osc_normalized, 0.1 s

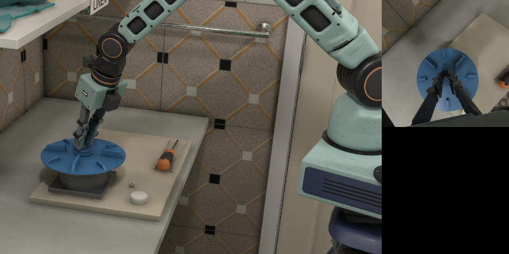R 624 162 137, 37 -8 -93, -22 -98 0, 17. Base. Camera -207 1276 752, 41 -83 -38, -88 -47 7

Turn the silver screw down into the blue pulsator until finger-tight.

[-0.002, 0.003, 0.000, 0.005, -0.001, 0.280, 0.75, 0.000, 0.000, 0.000]
